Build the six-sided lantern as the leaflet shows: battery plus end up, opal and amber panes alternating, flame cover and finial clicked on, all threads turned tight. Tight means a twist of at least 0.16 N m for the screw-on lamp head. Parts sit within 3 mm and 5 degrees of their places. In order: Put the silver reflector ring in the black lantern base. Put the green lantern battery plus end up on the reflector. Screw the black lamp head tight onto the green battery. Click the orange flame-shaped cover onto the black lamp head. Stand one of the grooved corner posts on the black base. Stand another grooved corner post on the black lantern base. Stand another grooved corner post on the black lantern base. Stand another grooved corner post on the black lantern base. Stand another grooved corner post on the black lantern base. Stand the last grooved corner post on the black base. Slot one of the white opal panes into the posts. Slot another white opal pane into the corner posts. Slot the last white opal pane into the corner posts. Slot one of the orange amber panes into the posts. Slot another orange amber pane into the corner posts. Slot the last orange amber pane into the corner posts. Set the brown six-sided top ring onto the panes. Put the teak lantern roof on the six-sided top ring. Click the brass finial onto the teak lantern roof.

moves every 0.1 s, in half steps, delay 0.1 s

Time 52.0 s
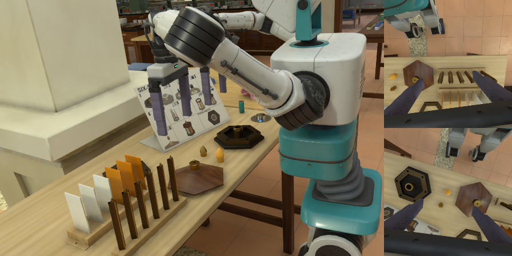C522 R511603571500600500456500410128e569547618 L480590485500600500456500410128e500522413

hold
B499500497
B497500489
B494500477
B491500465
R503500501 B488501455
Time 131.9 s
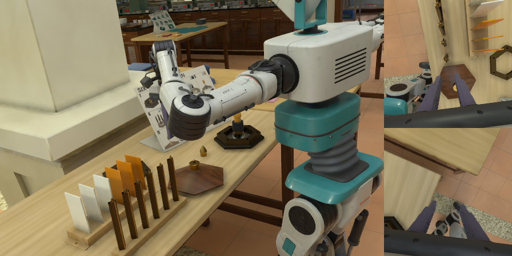C522 R615632650500600500595500468061e688570635 L476612510501600501416500554034e494569441

L484532475e522500481
L494522492e509500491
Le502502499
L500500500
hold
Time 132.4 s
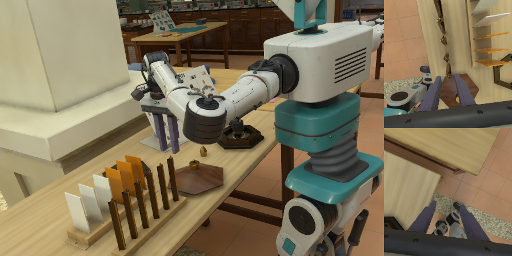C522 R615632650500600500595500468061e688570635 L471618502501600500417500555034e500570436

L498502501
L498518501
L496536502
L498548501
L500552500
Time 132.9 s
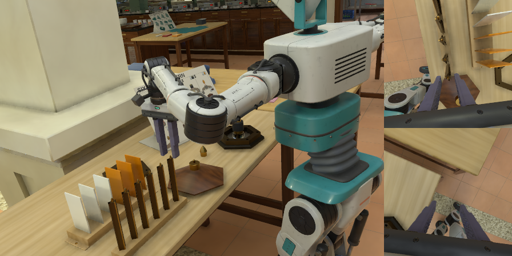C522 R615632650500600500595500468061e688570635 L471624503500600500417500555034e501569435

L500544500499500503500
L500530500
L500516500
hold
hold
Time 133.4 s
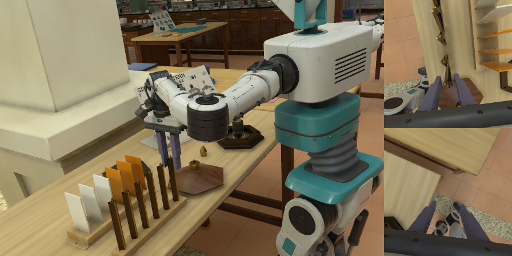C522 R615632650500600500595500468061e688570635 L471632503499600500417500555034e502568435

L500498500502500499466
hold
L500500500500500500500
hold
hold
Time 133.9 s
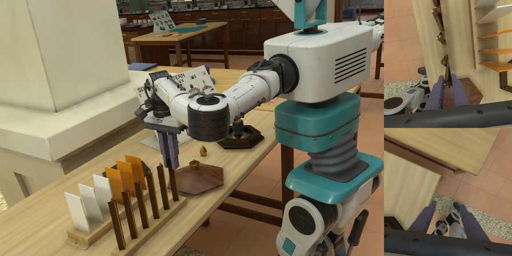C522 R615632650500600500595500468061e688570635 L471632503500600500417500555017e502569434

hold
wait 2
L500478500
L499456503
L498444514
L497444532500498500500
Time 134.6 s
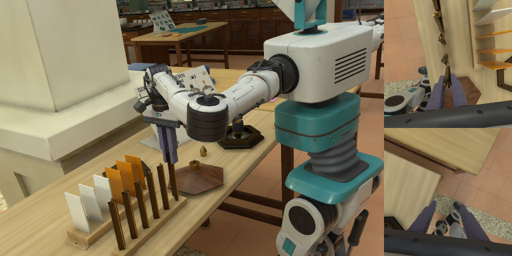C522 R615632650500600500595500468061e688570635 L471624504500600500417499555017e500569436

L497452570500490500500
L498462603500482500500
L501474623499474498500
L509484631500466500500
L520488632500462500500e427492623
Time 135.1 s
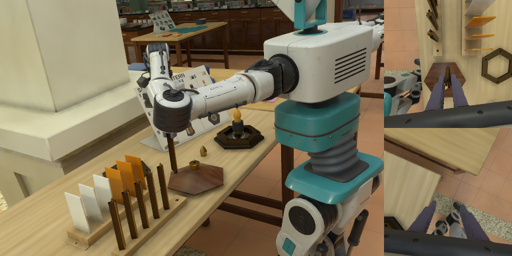C522 R615632650501600500595500468061e688570635 L471614531500600499407500538017e477568460

L532490629503462501500e443486624
L544488625503462501500e457486620
L553490621503460501500e469488627
L560488618502460499500e481484624
L565490615502460499500e494482629
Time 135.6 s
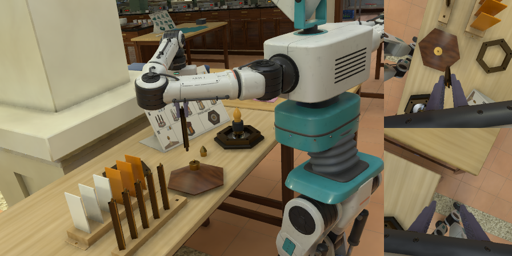C522 R615632650501600500595500468061e688570635 L483612565500600499400500502017e466564495

L565488615502460499500e506478625
L565488615502462499500e518474622
L564488616503462501500e530462616
L564488616503460501500e540464614
L565488615503460501500e551476613
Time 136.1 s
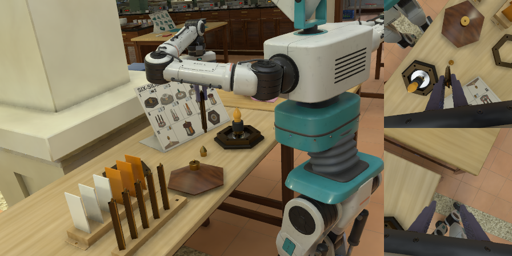C522 R615632650501600500595500468061e688569635 L501608596500600499406500465017e473556529

L567492614502462499500e562480608
L574496609502462499500
L582500603503460501500
L595508588503462501500
L606520570504464500500
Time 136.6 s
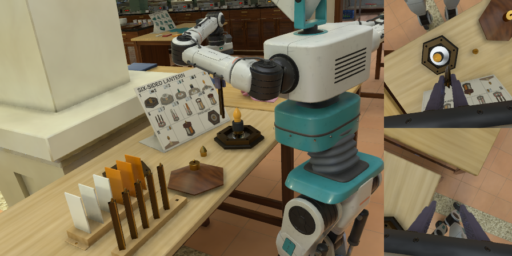C522 R615632650501600500595499468061e688570635 L523608624500600498425499434017e494553557

L607538545504472500500e565510553
L598552525502480499500e551516538
L566552509
L531544501502496499500
L510526498
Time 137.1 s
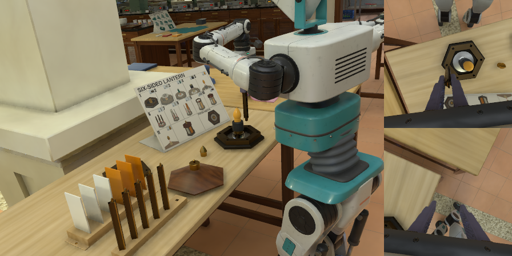C522 R615632650500600500595500468061e688570635 L545620630500600500436500423017e506558567

L502512499
hold
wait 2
L500502500
L500506500
L500510500
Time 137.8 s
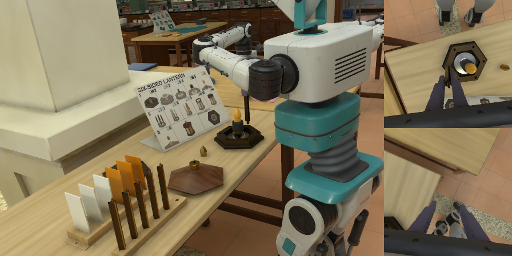C522 R615632650500600500595500468061e688570635 L545622630500600500437500423017e505559567

L500510500499500498500
L500510500
L500508500
L500508500
L500510500
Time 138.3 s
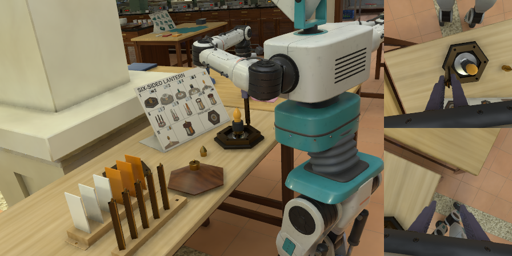C522 R615632650500600500595500468061e688570635 L545625630501600500437500423017e505561567

L500510500
L500508500
L500508500
L500510500
L500508500
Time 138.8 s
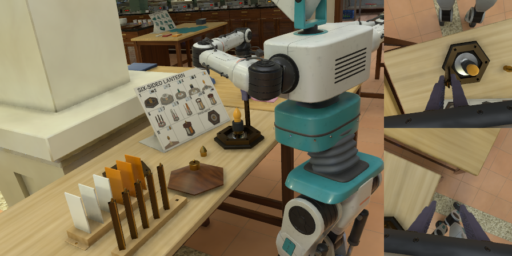C522 R615632650500600500595500468061e688570635 L545627630501600500437500423017e505562567

hold
hold
L500500500500500500515
hold
hold
hold
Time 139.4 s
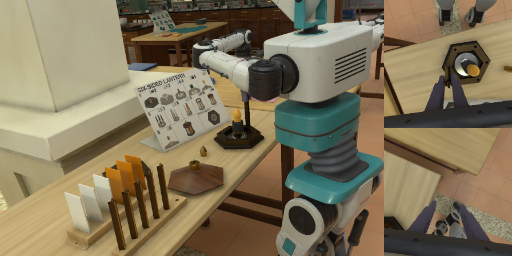C522 R615632650500600500595500468061e688570635 L545628631501600500437500423032e505562567

hold
hold
hold
hold
L500480500
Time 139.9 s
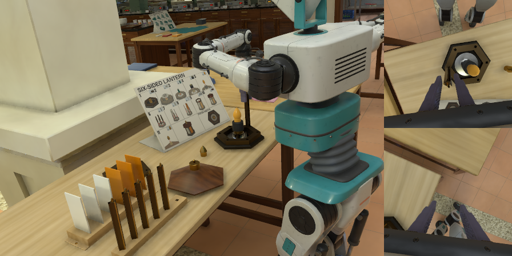C522 R615632650500600500595500468061e688570635 L545628631501600500437500423032e505562567

L500458500
L499436498
L497424493500502500503e501456493
L485430472500504500500
L470444446500508500500
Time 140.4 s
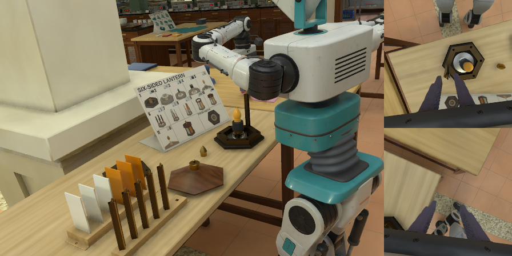C522 R615632650500600500595500468061e688569635 L544613629501600500436500423032e505556566

L453462418500516500500
L444474400498524501500
L440486391498532501500e419498417
L439496389497536499500e421506407
L438506388497536499500e430512403
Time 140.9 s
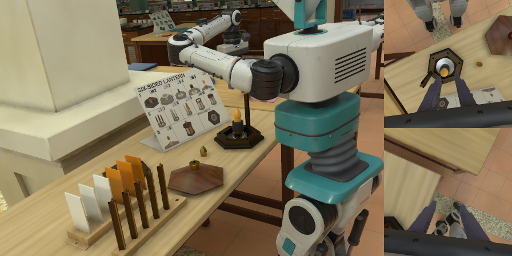C522 R615632650500600500595500468061e688569635 L529605602500600501419501441035e482552544

L436512388497536499500
L439518389498538501500
L439522389496538502500
L439524389496538500500
L440524391497538499500
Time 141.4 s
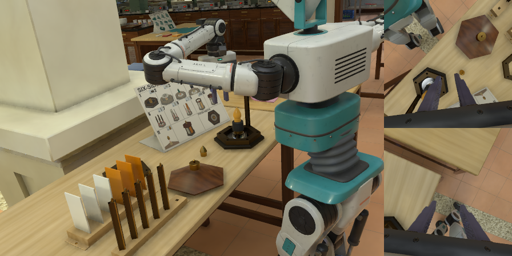C522 R615632650500600500595500468061e688570635 L512610572500600501404501472035e468559513

L437524390498538501500
L437520390498538501500
L439514389498536501500
L438508388496536502500
L436502388496538502500
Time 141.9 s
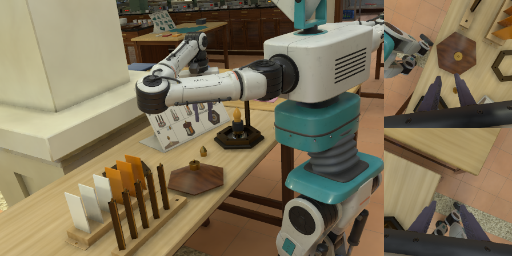C522 R615632650500600500595500468061e688570635 L497614546500600501400500503035e468566482

L435498391497538499500
L435492391498538501500
L433490390498538501500
L431490391498536501500e576510418
L432492393498534501500e572512433
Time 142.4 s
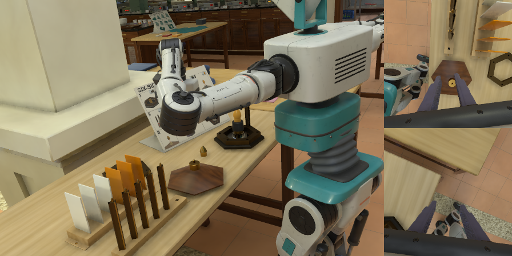C522 R615632650500600500595500468061e688570635 L477612513500600501409500540035e491569443

L436504397498528501500e569500445
L441516408498520501500e565480456
L455536433498512501500e551480467
L472552460499506503500
L487566482
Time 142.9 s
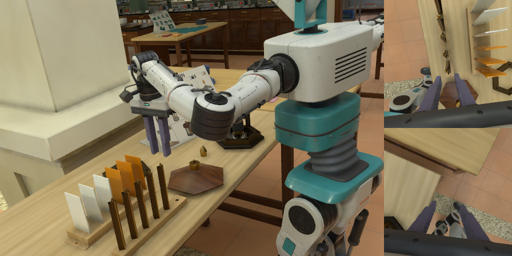C522 R615632650500600500595500468061e688569635 L464619493501600501417500555035e506567432

L495570494
L499558498498500501500
L500538500
L500518500
hold
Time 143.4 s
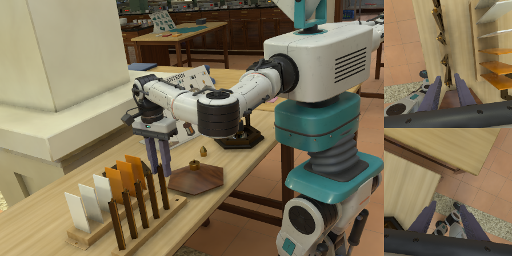C522 R615632650500600500595500468061e688569635 L464632492500600500417500555035e508565431

hold
hold
L500500500500500500466
hold
hold
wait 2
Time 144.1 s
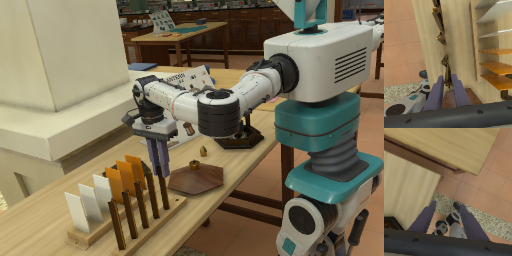C522 R615632650500600500595500468061e688569635 L464632492500600500417500555017e508565431

hold
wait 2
L500480500
L499458503
L501446511500498500500e486510507
L501446526500496500500
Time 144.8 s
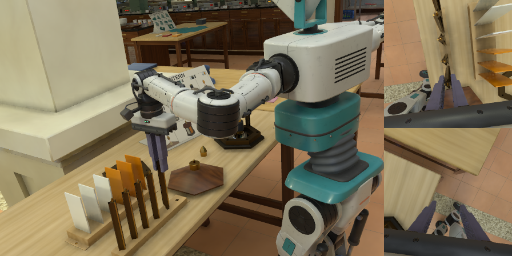C522 R615632650500600500595500468061e688569635 L464624493500600500416500555017e507566432

L503452558500486500500
L508462591500476500500
L512474609500460500500
L517484616500448500500
L521490616502442499500
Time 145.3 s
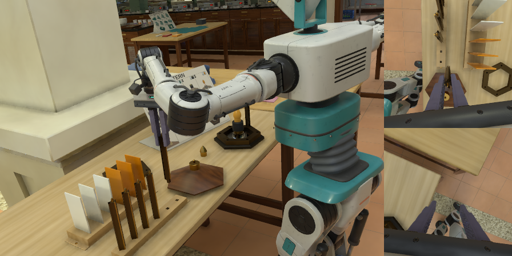C522 R615632650500600500595500468061e688569635 L467615517500600499404500529017e487567447

L524492617502438499500
L530496616502436499500
L534498614502436499500
Re500502500 L541498611500438500500e455502612
L545498609500438500500e466496616
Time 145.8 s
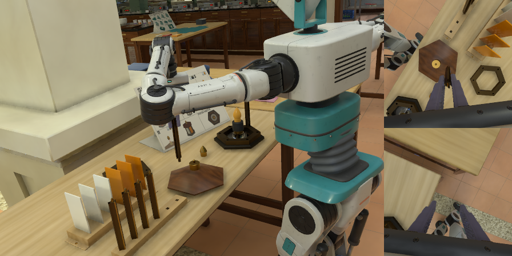C522 R615632650500600500595500468061e688569635 L475614548500600499404500471017e469569477

L549498609503438501500e477496615
L553498608503438501500e488480610
L556498604502436499500e497476610
L558496603502436499500e506480610
L559498602502438499500e514486610
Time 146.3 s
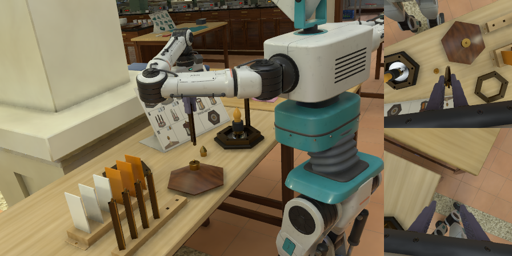C522 R615632650501600500595500468061e688570635 L490613577500600499437499422017e467565509

L561496602503438501500e523484604
L563496601503438501500
L563496601503438501500
L563500601502438499500
L563502601502438499500
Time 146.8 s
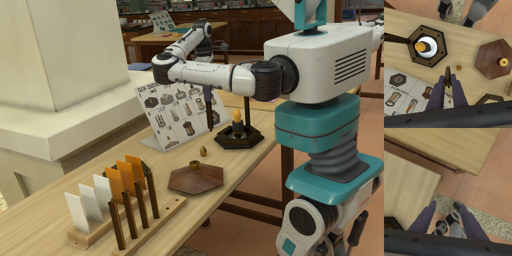C522 R615632650501600500595500468061e688570635 L507613605500600499490499401017e477561539

L563502601503440501500
L561508602503444501500
L556518595504458500500
L547528582504474500500e567504561
L532532554503486501500e547506538
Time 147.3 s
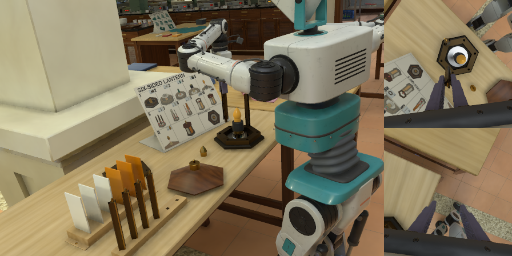C522 R615632650501600500595499468061e688570635 L524617630500600499533499406017e497561561

L513532527
L502524510
L499510503
hold
hold
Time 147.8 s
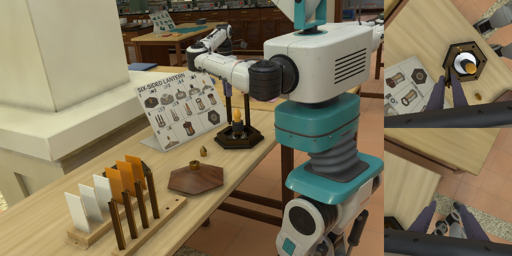C522 R615632650500600500595500468061e688570635 L526622634500600500535500406017e500563564

L499502498
L499506498
L500508500501500497500
L500510500
L500510500
L498510501
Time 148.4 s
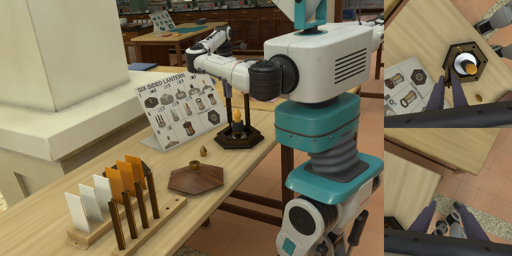C522 R615632650500600500595500468061e688570635 L526624634501600500535500406017e499565563

L500508500
L500508500
L500508500
L500510500
L500510500
